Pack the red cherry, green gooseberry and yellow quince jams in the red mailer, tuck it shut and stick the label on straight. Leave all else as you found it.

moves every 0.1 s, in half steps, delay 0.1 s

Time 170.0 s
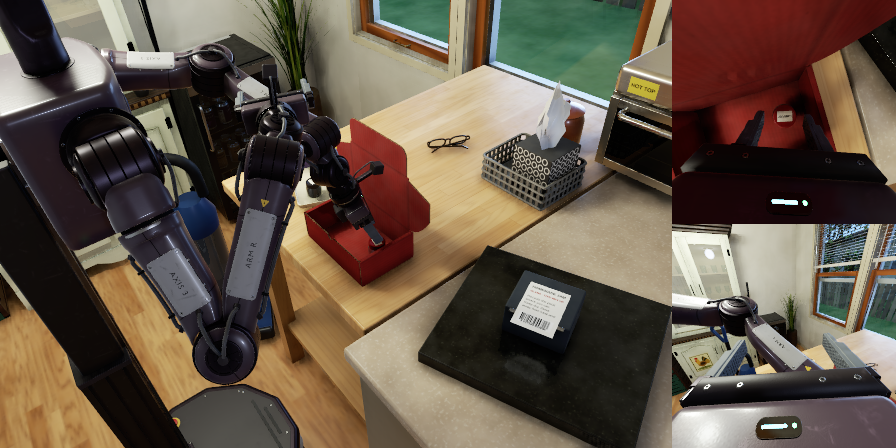C540 R464603478485507599599497515110e446652368 L507697479539591509522500402058e426604517

L445474576500508500500
L441490586500510500500
L441494586500510500500
L442492583500510500500
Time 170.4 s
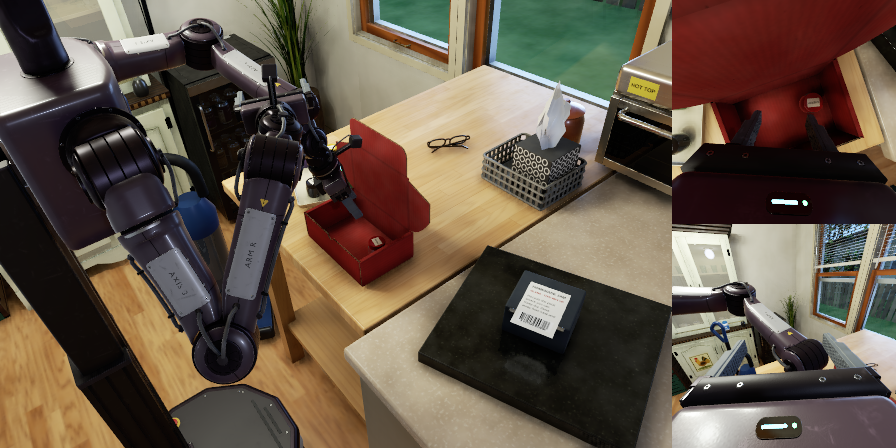C540 R464603479485507599599497515110e446652368 L496689494540591507515501401064e417597536

L442492583500510500500
L443494585500510500500e431480566
L445496588498512501500e428480561
L452496591497514499500e425482553
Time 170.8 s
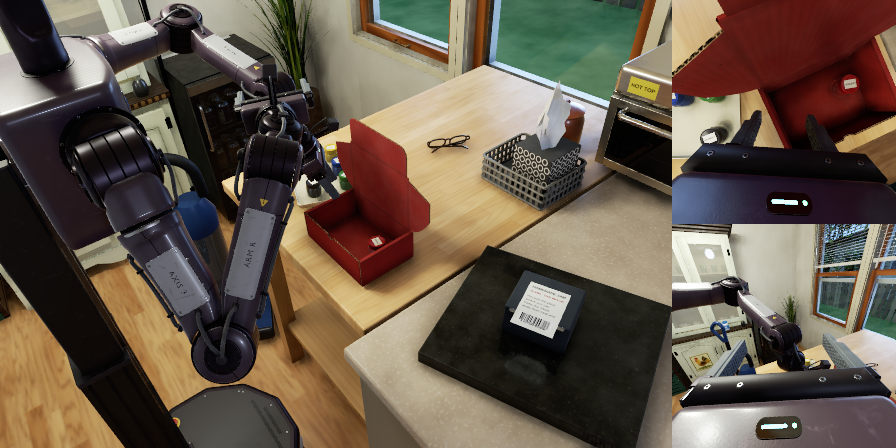C540 R464603479485507599599497515110e445652368 L484688513541591504508501400064e402593553

L459498591499516498500e428488544
L472500592500522500500
L486506592500526500500
L517512582501530497500
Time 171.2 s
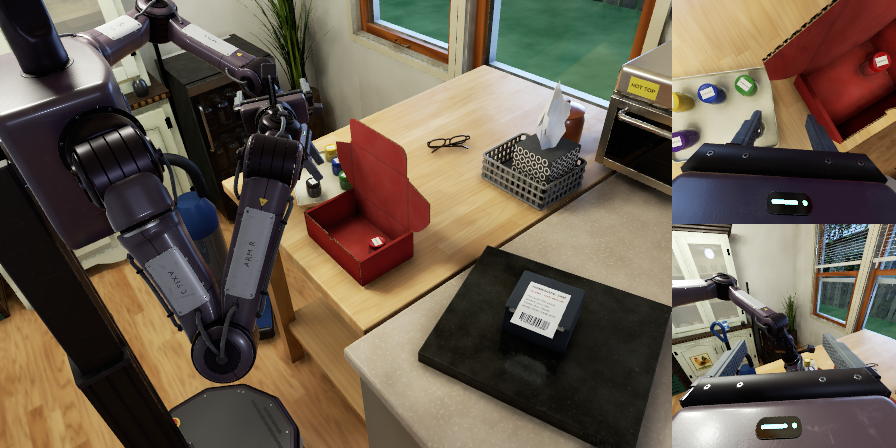C540 R463603479485507599599496515110e446652368 L475688533541591497494500400064e386589563

L542516568501534497500
L558520556500536500500
L559520547500532500500
L536510527501518497500
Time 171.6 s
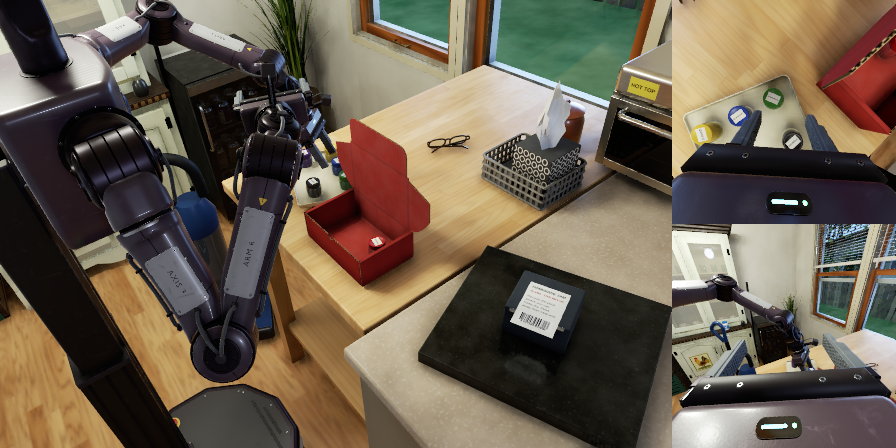C540 R463603479485507599599496515110e446652368 L483691550540591487469500405064e389591562

L510500508501506497500
hold
hold
hold
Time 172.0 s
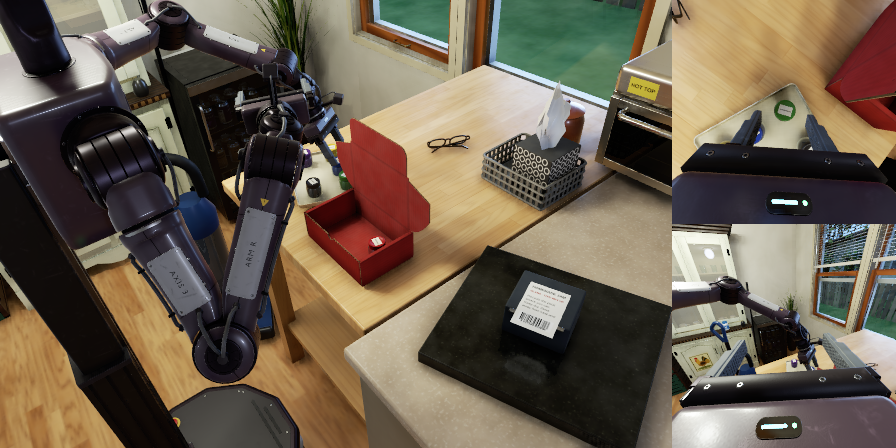C540 R464603479485507599599496515110e446652368 L488693553540590483461500408064e394593559

hold
L501500497
L501500497
hold
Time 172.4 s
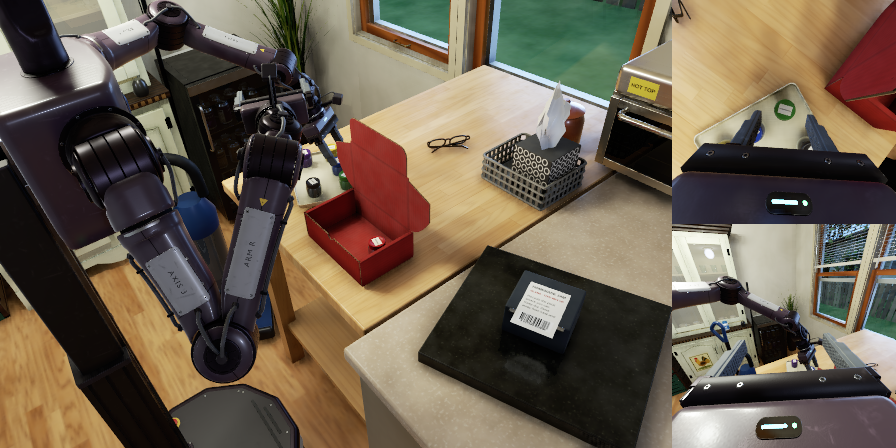C540 R464603479485507599599497515110e446652368 L488693553540590483461500408064e394593559

hold
hold
L499498498
L502512496
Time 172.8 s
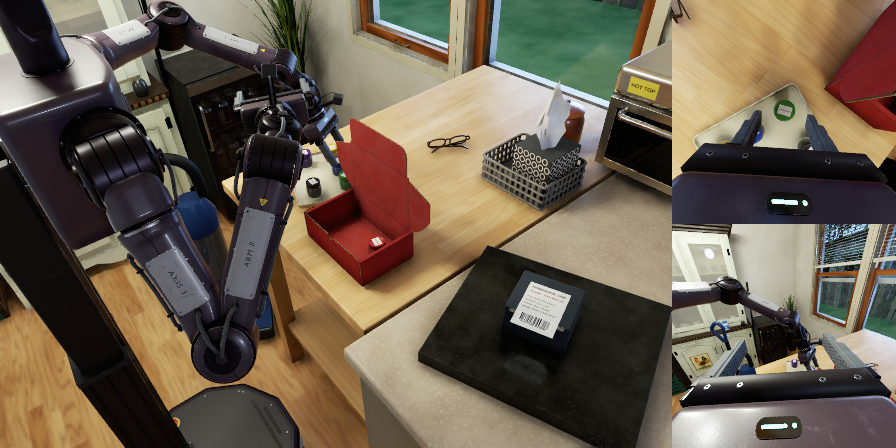C540 R463603479485507599599496515110e446652368 L489693553540590483461500408064e394593559

L506536494
L510552493
L515556493
L512550492
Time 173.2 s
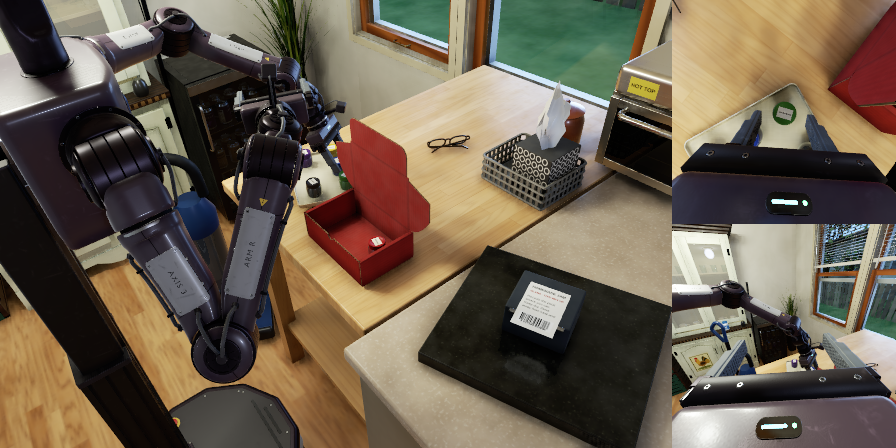C540 R463603479485507599599497515110e446652368 L490700552539590483461500408064e397598557

L507540493
L504528495500498500469
L501514497
L500504500
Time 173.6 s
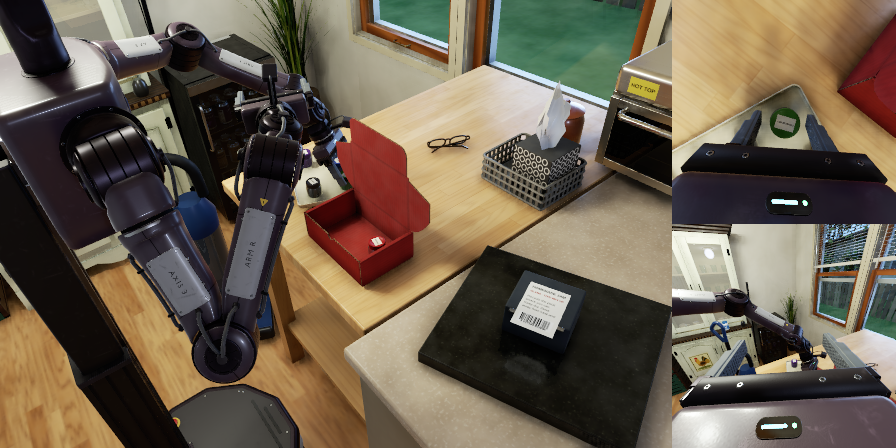C540 R464603479485507599599497515110e446652368 L493710551539590483462500408064e402605552

hold
L497498499
hold
hold
